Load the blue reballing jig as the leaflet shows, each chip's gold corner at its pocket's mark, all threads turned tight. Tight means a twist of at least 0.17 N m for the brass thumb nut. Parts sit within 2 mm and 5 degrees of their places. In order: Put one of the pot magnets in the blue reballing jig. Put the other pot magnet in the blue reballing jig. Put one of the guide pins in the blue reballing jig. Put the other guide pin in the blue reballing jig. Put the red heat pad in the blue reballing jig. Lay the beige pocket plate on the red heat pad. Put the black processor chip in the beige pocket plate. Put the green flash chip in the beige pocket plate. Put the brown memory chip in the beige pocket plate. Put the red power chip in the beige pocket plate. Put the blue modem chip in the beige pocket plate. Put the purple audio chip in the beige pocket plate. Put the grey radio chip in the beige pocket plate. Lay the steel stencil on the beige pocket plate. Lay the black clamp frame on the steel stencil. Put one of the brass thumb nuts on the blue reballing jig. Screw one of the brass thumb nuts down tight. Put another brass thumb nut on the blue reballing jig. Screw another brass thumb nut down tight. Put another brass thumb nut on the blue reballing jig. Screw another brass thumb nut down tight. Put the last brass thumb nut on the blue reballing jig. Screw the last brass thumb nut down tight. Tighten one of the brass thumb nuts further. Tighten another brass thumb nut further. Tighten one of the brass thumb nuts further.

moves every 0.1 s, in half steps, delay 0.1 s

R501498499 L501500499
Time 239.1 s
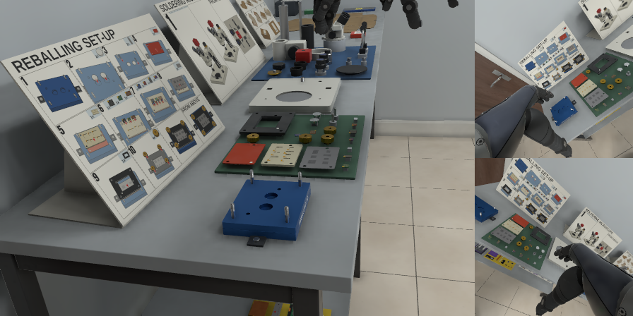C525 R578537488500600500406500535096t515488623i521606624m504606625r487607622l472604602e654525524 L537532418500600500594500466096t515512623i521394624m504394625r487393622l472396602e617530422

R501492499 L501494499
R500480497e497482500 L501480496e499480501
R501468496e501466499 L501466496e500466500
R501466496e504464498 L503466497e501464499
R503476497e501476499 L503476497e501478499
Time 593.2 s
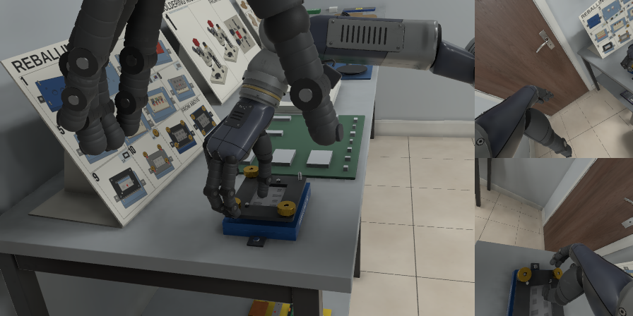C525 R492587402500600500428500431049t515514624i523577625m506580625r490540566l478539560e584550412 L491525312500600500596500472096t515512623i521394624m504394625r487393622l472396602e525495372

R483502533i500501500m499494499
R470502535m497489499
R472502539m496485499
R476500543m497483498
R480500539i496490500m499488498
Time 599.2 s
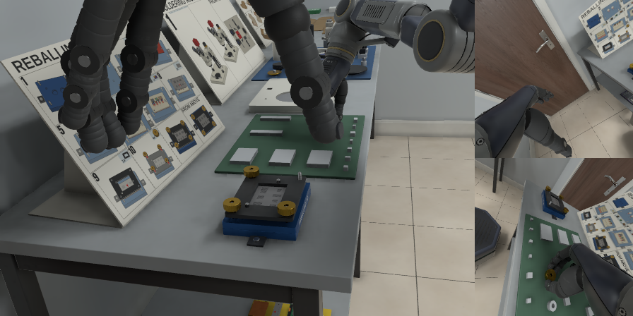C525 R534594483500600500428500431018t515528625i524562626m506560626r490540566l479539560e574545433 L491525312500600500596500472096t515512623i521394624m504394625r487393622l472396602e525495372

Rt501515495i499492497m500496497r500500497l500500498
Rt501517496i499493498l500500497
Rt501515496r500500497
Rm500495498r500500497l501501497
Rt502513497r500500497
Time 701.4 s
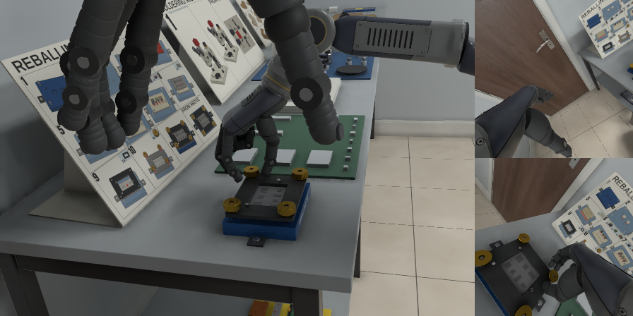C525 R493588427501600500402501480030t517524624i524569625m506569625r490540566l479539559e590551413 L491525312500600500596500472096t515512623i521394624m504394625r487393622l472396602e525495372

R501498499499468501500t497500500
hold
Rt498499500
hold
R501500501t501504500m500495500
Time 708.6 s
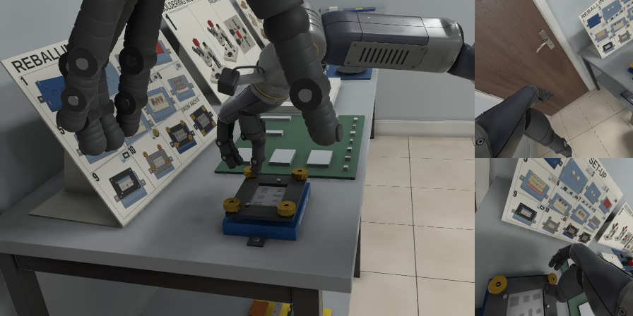C525 R491584426501600500421501562031t515524624i524569625m506570625r490541564l479539559e589550413 L491525312500600500596500472096t515512623i521394624m504394625r487393622l472396602e525495372

R510498507500410503500m500499500
R509498505500420503500
R504498504500452503500
hold
R501498499500498500500
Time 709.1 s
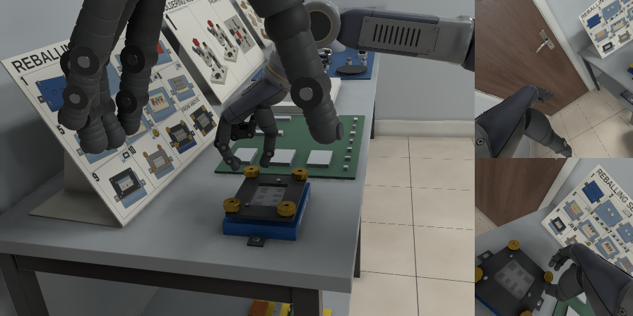C525 R493584428499600500401499511030t515524624i524569625m506570625r490541566l478539560e593551413 L491525312500600500596500472096t515512623i521394624m504394625r487393622l472396602e525495372

R501498499
R501500499500494500500
R503506497500470500500
R504510496500450500500
R504516496500454500500
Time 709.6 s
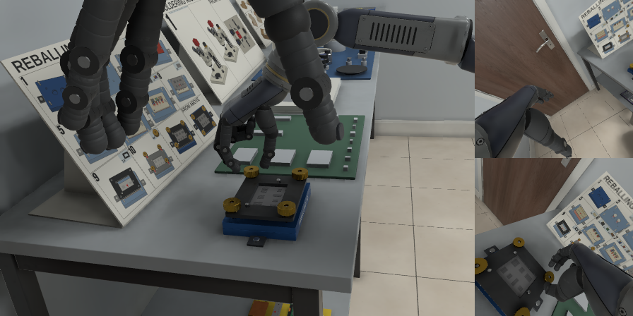C525 R493585427500600500400500491030t515524624i524569625m506569625r490541566l478539560e592551413 L491525312500600500596500472096t515512623i521394624m504394625r487393622l472396602e525495372

R503520497500470500500
R501512499500486500500
hold
hold
R503498500500500500500
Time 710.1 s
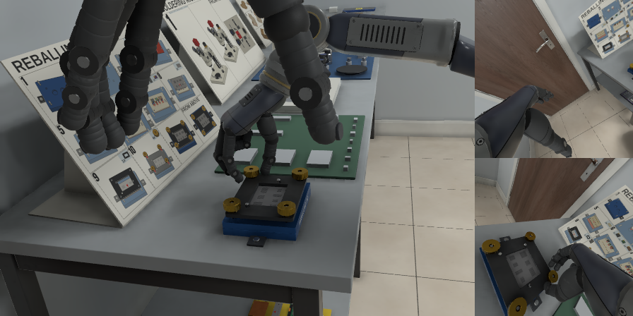C525 R493588427500600500403500477030t515524624i524569625m506569625r490541566l478539560e590550414 L491525312500600500596500472096t515512623i521394624m504394625r487393622l472396602e525495372

Rt501512500m497491501
R501500499t501515500
Rm498491501
Rt501517498m500490499
Rt502525494m501489498
Rt503531490m501487497
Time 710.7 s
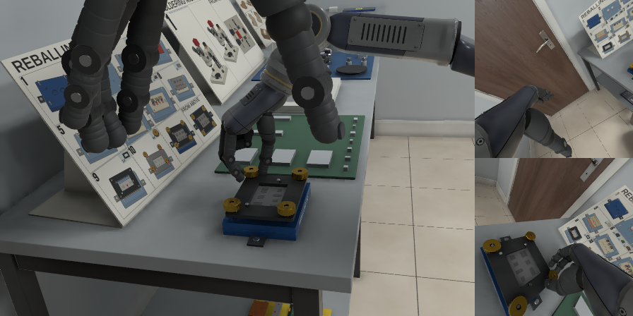C525 R493587427500600500403500477020t515531626i524569625m503562628r490541566l478539560e590550414 L492525312500600500596500472096t515512623i521394624m504394625r487393622l472396602e525495372

Rt502534488m501487496
Rt501533488
Rt499532488
Rt498530489
hold
hold
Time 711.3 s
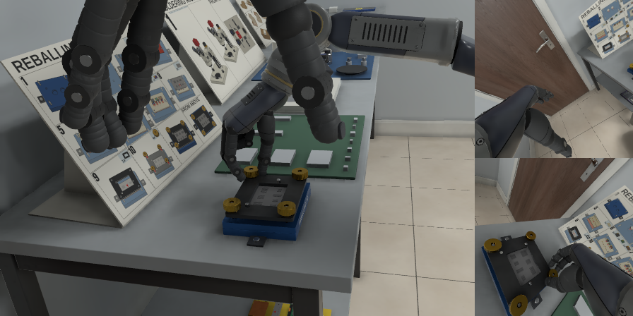C525 R494587427500600500403500477018t516534627i524569625m504564629r490541566l478539560e591550414 L492525312500600500596500472096t515512623i521394624m504394625r487393622l472396602e525495372

R500502497500514500500
R503502497500524500500
R501502496500518500500
R500502497
hold
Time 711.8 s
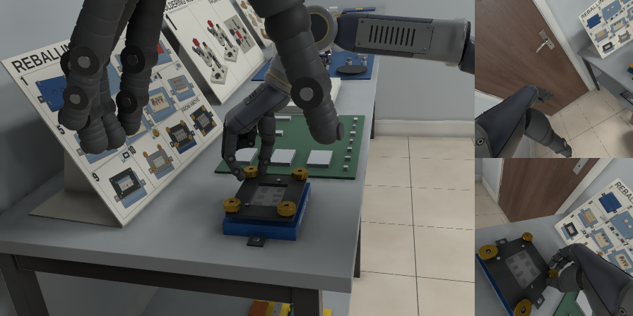C525 R494587427500600500401500488018t513535626i524569625m504566630r490541566l478539560e593551413 L492525312500600500596500472096t515512623i521394624m504394625r487393622l472396602e525495372

hold
R500504497500514500500
R501502496500526500500
R501502496500520500500
hold
hold
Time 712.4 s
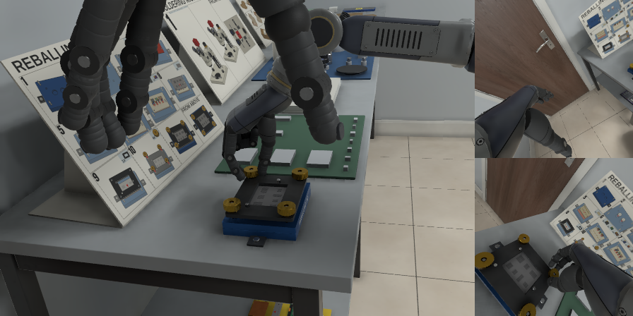C525 R494587426499600500400499500018t511536626i524569625m504568630r490541566l478539560e595551412 L491525312500600500596500472096t515512623i521394624m504394625r487393622l472396602e525495372

R500502497499514499500
R501502496499526499500
R501502496500520500500
hold
hold
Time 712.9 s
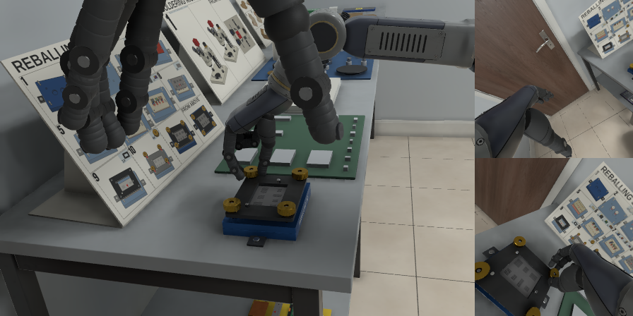C525 R494587426499600500401499513018t509536626i524569625m504569631r490541566l478539560e596551412 L491525312500600500596500472096t515512623i521394624m504394625r487393622l472396602e525495372

R500502497499514499500
R501502496499526499500
R498500493500518500500
hold
hold
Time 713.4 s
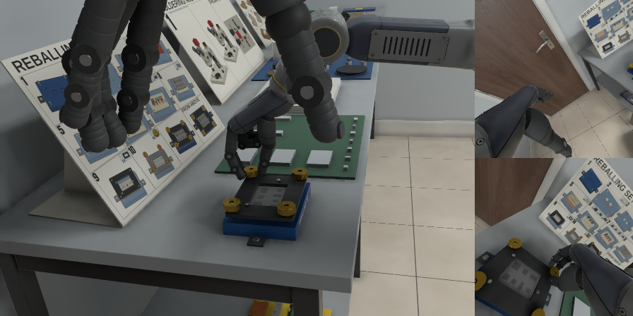C525 R495588426500600500403500525015t509539625i524570625m503569631r490541566l478539560e597551412 L492525312500600500596500472096t515512623i521394624m504394625r487393622l472396602e525495372

R496500499t501501499m501485495
R496500502500500500500m500495499
R496500502t500500499i500501500m500501500
Rt500501500i500503500m500504500
Rt500501500i500504500m499506500
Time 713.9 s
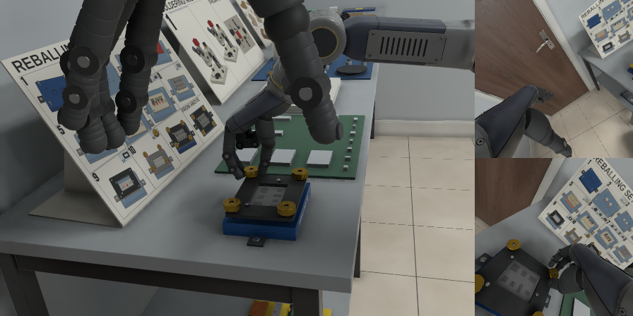C525 R494588427500600500403500525020t509534625i524570625m503568631r490541566l478539560e596551412 L491525312500600500596500472096t515512623i521394624m504394625r487393622l472396602e525495372

Rt500499500i500505500m499506500
Rt503486499i500511500m501508497
Rt506482498m503504496
Rt507482497i500505500m503500496
Rt506489497i500498500m502497497
